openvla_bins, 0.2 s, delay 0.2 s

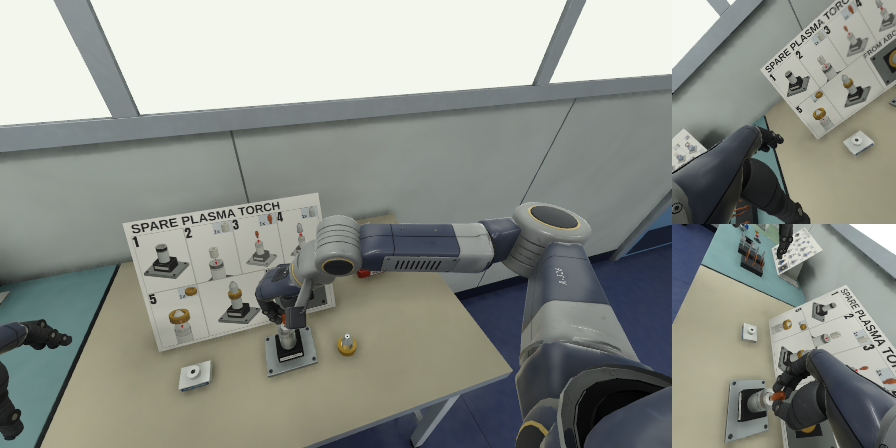R -104 181 530, 3 77 64, -96 -16 24, 6, tips 15 33 124, 24 54 126, 6 53 125, -10 43 56, -22 42 51. L -415 217 374, 0 78 63, 27 60 -75, 96, tips 15 12 123, 21 -106 124, 4 -106 125, -13 -107 122, -28 -104 102. Base. Camera 616, 0 -78 -63

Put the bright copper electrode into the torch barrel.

128 131 131 128 128 128 0 128 128 128 128 128 128 128 128 128 128 128 128 128 128 128 128 128 128 128 128 128 255 128 128 128 128 128 128 128 128 128 128 128 128 128 128 128 128 128 128
